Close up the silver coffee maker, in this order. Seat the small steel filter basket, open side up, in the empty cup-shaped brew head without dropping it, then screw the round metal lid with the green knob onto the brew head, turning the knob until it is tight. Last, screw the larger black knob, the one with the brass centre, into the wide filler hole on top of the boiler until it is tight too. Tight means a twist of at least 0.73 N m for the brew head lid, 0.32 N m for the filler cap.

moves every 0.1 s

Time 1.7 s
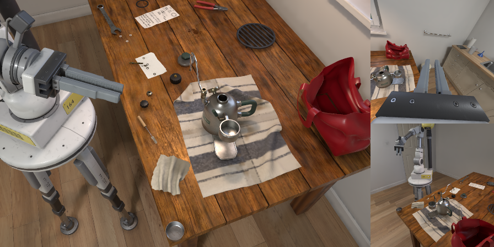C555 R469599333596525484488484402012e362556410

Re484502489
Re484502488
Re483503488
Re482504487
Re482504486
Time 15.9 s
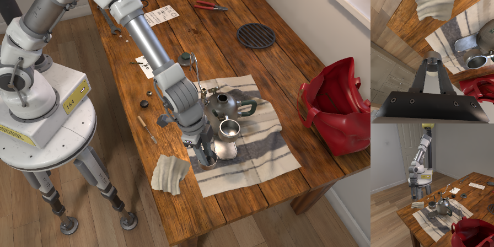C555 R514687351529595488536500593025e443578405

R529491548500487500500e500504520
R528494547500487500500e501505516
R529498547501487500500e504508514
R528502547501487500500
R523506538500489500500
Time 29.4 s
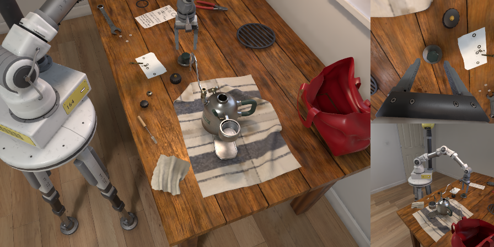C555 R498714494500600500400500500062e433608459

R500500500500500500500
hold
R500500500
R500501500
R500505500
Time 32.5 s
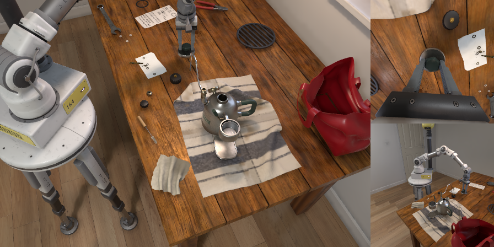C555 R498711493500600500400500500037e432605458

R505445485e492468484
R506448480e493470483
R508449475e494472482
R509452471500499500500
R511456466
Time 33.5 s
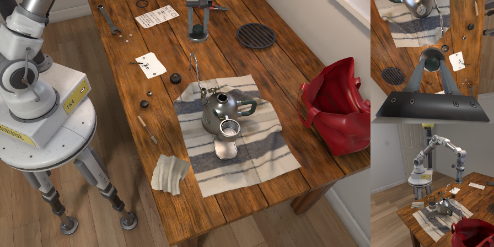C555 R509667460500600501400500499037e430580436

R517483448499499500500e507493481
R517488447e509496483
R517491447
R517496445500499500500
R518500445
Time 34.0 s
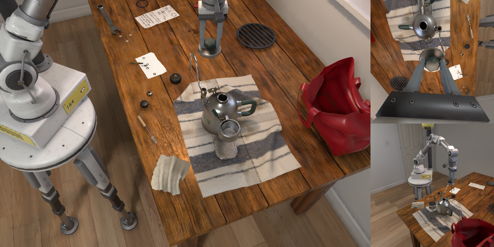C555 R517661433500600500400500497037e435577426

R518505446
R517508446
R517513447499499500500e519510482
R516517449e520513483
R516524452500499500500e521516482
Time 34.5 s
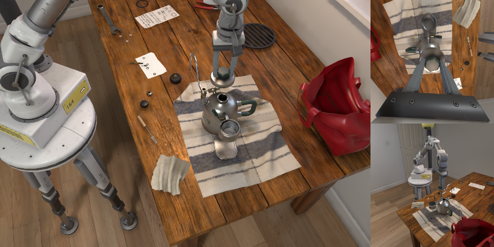C555 R526666406499600500400499496037e444581415

R515528455e521517481
R512534462e520518484
R509537471e517518488
R505532483
R503524491
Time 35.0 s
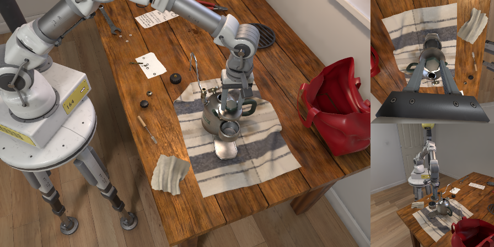C555 R532683388499600500400499495037e454590408

R501512498
hold
hold
hold
hold
R500502495500499500500
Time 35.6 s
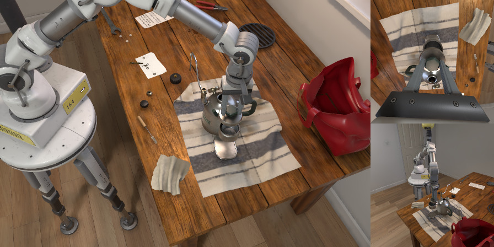C555 R532686388500600500400500495037e455592408

R500505490
R500509486
R500510487
R500509491
R500506496
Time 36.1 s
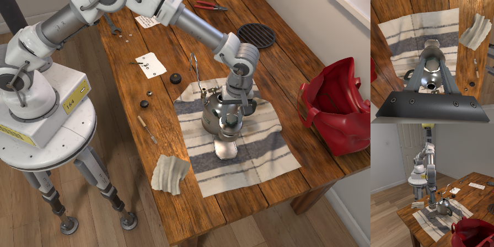C555 R532690382500600500400500494037e457593405

R500504499
hold
hold
hold
R501501501
R501503501
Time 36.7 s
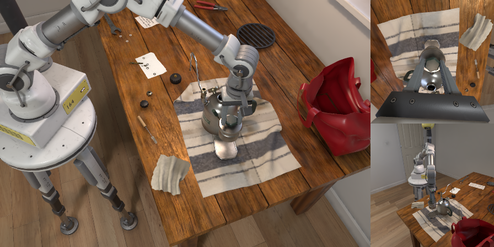C555 R532691382500600500400500494037e457594405

R501505500
R500505500
R500506500
R500507500
R500505500
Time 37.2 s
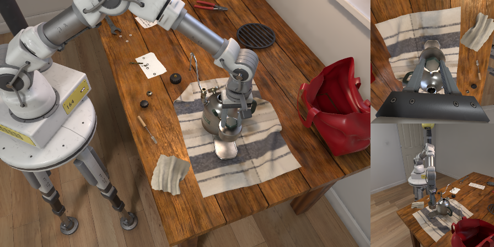C555 R533694382500600500400500494037e458595405

R500502500500502500500
R500502501500511500500
R500502501500522500500
R500502501500536500500e501505512
R500502501500547500500
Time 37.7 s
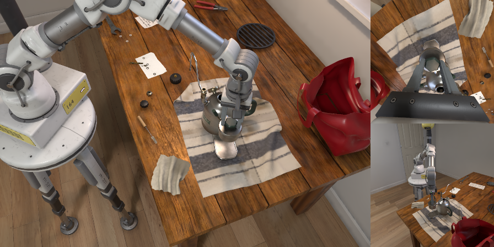C555 R532694382500600500405500531037e458596406

R500502501500553500500
R500502501500554500500
R500502501500554500500e501509515
R500502501500554500500
R500502501500554500500
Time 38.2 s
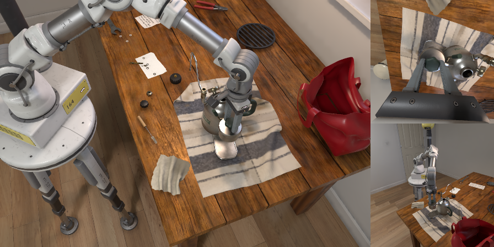C555 R532694382500600500467500595037e459600413

R500502501500555500500
R500502501500555500500e502511513
R500502501500554500500
R500501501499555500500
R500502501500554500500
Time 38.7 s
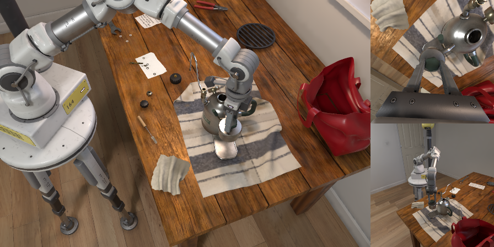C555 R532694383500600500557500582037e460604418

R500502500500555500500e502512511
R500502500500554500500
R501501501500555500500
R500501500500553500500
R500501500500544500500e501509507
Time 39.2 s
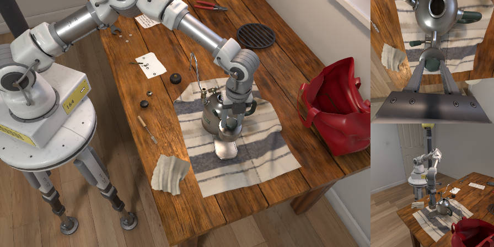C555 R533694382500600500600500504037e460609422

R500501500500532500500
R500501500500518500500
R500501500500508500500
hold
hold
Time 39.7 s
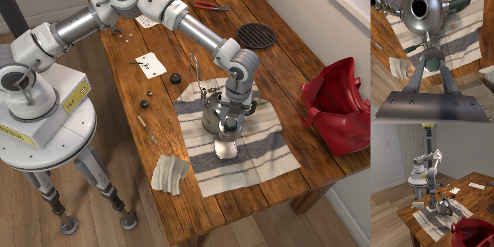C555 R533694383500600500598500481037e460611424

R500501500500500500513
hold
hold
hold
R500500500500497500500
R500500500500485500500
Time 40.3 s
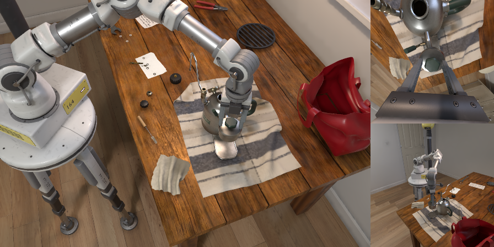C555 R533695383500600500598500483050e460611424

R500500500500471500500
R500500500500458500500e499494495
R500500500500451500500
R500500500500447500500
R500499500500447500500e499491493
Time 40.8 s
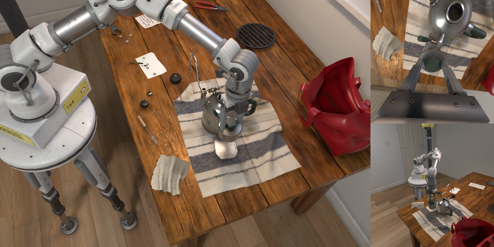C555 R533695383500600500586500552050e460607421

R500500500500446500500
R500500500500446500500
R500500499500446500500
R500500500500447500500e499493491
R500500501500447500500
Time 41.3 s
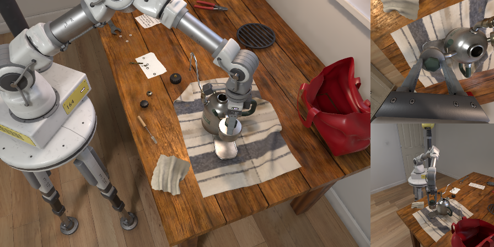C555 R533695383500600500509500600050e459602416

R500500500500446500500
R500499500500446500500
R500500500500446500500e499494490
R500499500500446500500
R500500499499448500500
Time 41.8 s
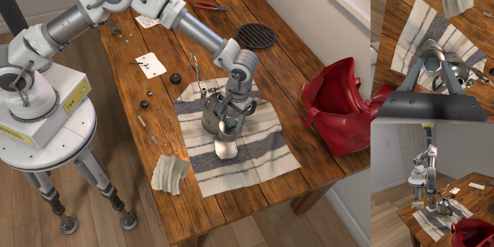C555 R532695383500600500424500565050e459599410

R501499500500456500500
R500499500500468500486
R500499500500483500500
hold
R500500501500499500497
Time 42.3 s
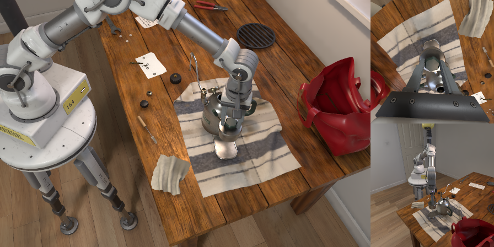C555 R533694382500600500403500523038e458596407

hold
hold
R500500500500502500500
R500500500500511500500
R500500501500522500500e501503508
R500500501500533500500
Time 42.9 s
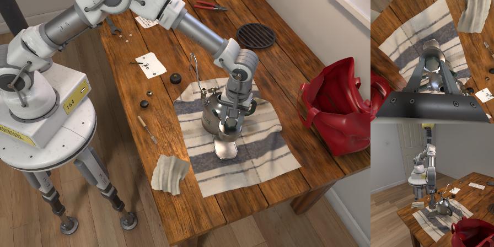C555 R533694382500600500407500537038e458597408

R500500501500540500500
R500500500500544500500
R500500500500546500500e501508512
R500500501500546500500
R500500501500545500500
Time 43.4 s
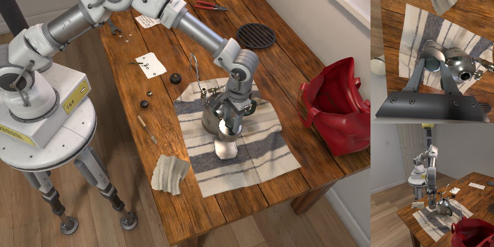C555 R533694382500600500457500590038e459600413

R500500501500545500500
R500500500500545500500e502508510
R500500501500546500500
R500500501500545500490
R500500501500542500490
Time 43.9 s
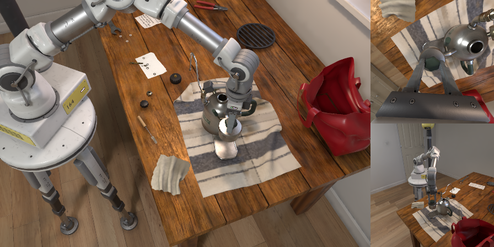C555 R533694382500600500534500594038e460604418

R500500501500539500490e501508508
R500503501500536500500
R500505501500533500500
R500508501500529500500
R500510501500524500500
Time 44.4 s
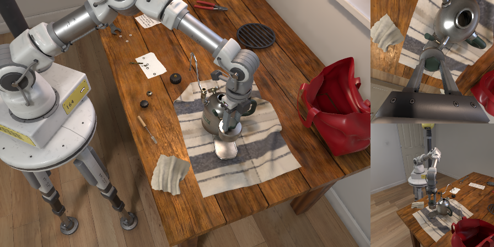C555 R533695382500600500582500557038e460607420

R500510501500518500500
R500510501500514500500e502508505
R500510501500508500500
hold
hold
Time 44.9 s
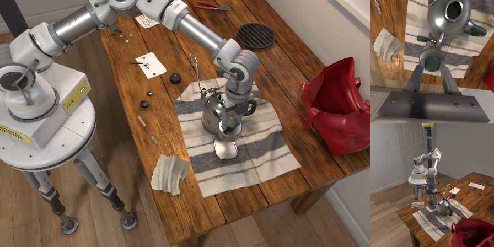C555 R533695382500600500592500540038e460609422

R500510501500505500500
R500510501500509500500
R500510501500510500500
R500510501500509500500
R500510501500508500500
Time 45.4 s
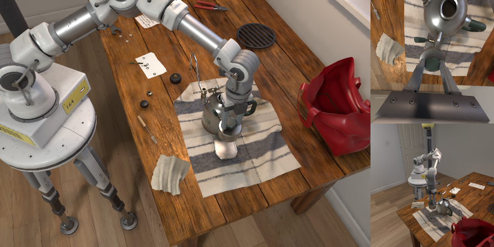C555 R532695382500600500595500530038e461609422

R500510501500508500500
R500510501500508500500
R500510501500508500500
R501510501500507500500
R501510500500505500500
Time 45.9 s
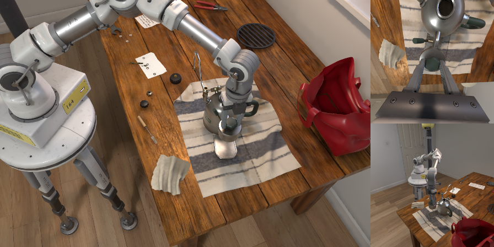C555 R533695383500600500598500520038e461609422

R500510500
hold
hold
R500510500500503500500
R500510500500504500500
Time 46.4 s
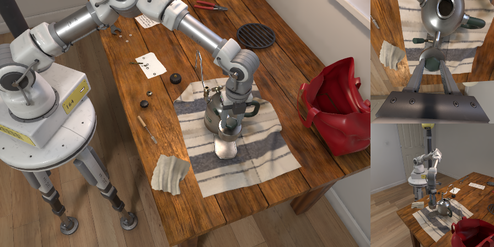C555 R532695383500600500598500518038e461609422

hold
hold
R501510500500504500500
R501510500500506500500
R500510500500506500500
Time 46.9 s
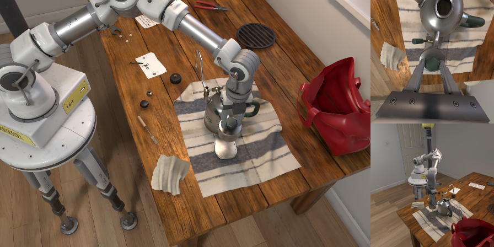C555 R533695383500600500599500515038e461610422

R500510500500506500500
hold
R501510500500504500500
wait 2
R501506500
R502502501500504500514
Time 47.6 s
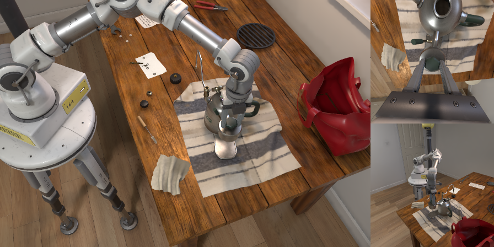C555 R533695383499600500599501513038e461610422

R502501500
R501499499500502499500
hold
R500499500
R500490500
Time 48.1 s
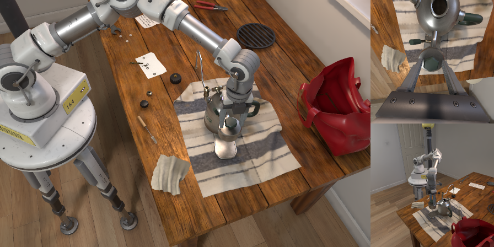C555 R533695383500600500600500510052e460609423

R499478500e496492501
R499463501500499499500e492485502
R498454503500496496500e485475505
R495451507499489488500
R490455513497482480518
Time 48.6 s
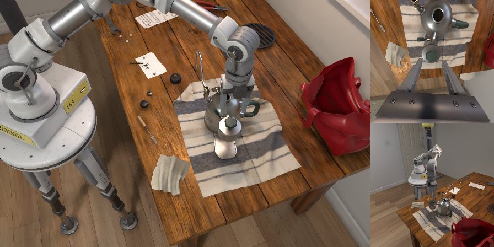C555 R532676384508600500598492516052e453598425

R487466517496477475500
R485476519494475474500
R484486519493475474500e443451498
R483491521491474474500e446453483
R485496516491479480500e459463472
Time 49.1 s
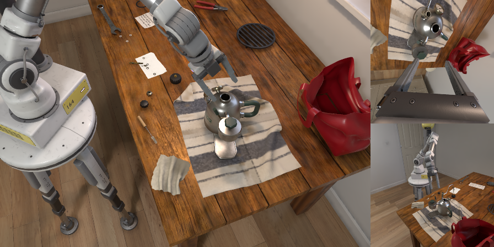C555 R525664394551586504570456556070e425571427

R487498514492484485500e471471465
R490499512493487488500
R490499512494487489500e485486478
R488501514492485489500e488494497
R487503517491484489500e491501514
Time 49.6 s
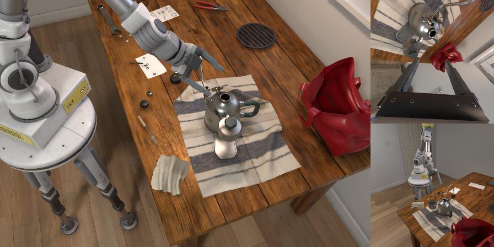C555 R518664401568573509542451577070e414561415

R485503518489483488500
R484504520488482487500
R478509527483476486500
R472514535478470487500
R469520540474468491500
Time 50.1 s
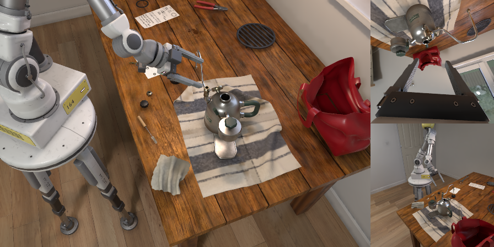C555 R508668413577561520499469595070e410566431

R468525541472467496500
R470529540473468502500
R471531538473469507500
R474532537474471511500
R476532535475472514500
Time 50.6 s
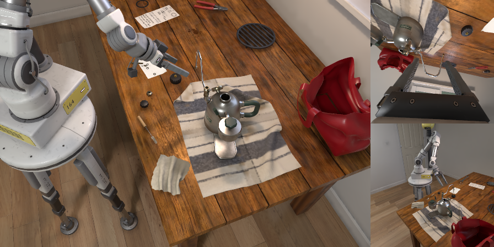C555 R492682434559576528446512583070e403573445

R479533533477473516500
R482533533479473518500e508513514
R485535533480474519500e510529529
R488537533480475520500e511542540
R492540534482477519500e515551541
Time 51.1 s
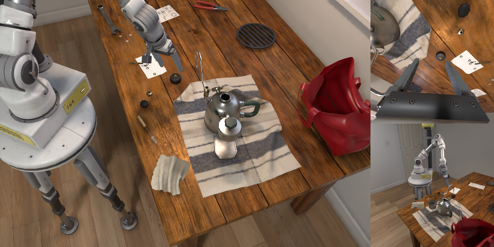C555 R484700451522597514411514544070e406583456

R498540533485480517500e519554535
R504537530490486513500e520549525
R509529525494491508500e518538515
R510520518498496504500e514525508
R508513512500498502500
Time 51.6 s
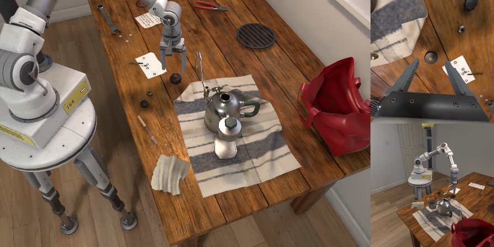C555 R486716465500600499402500521070e415605468

R504506506
hold
hold
hold
R500500500
R500504500
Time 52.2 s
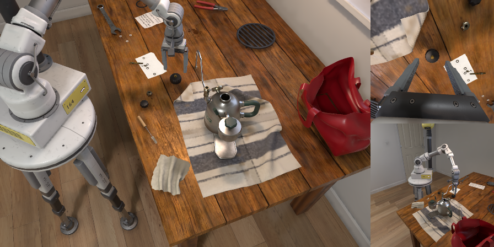C555 R487718466500600500402500520070e416607468

R500510500
R500516500
R500521499
R500521499
R500520500e504515504
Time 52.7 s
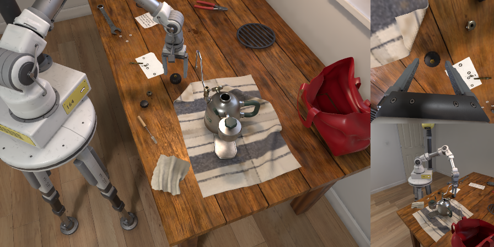C555 R487726466499600500402499520070e419611469

R500516500e502511503
R500512500e502508502
R500506500
R500504500
hold
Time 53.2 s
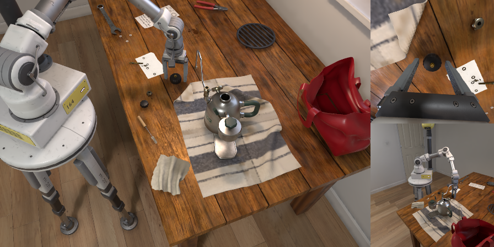C555 R487731466500600500402500520070e420615470

hold
R500500500500500500460
R500500500500500500460
R500500500500500500460
R500500500500500500460
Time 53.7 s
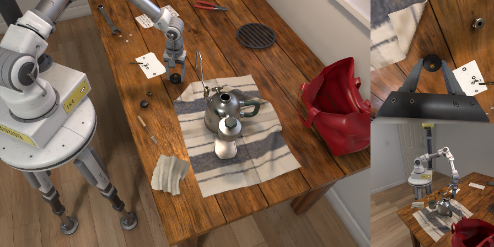C555 R487731466500600500402500520047e420615470

R500500500500500500490
R500500500500500500490
R500500500500500500490
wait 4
R497484497
R493468494
R489454489500499500500e481465493
R488449486500498500500e478463491
